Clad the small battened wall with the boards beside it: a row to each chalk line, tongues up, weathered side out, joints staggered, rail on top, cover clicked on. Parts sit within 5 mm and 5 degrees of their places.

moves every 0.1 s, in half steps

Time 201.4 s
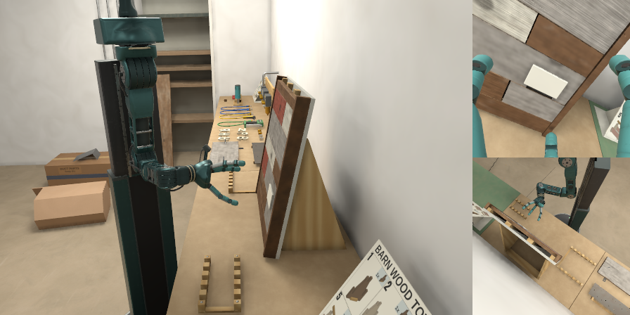C520 R498623529598518502502502400148t500415652i573542652m427542652e407618566

done
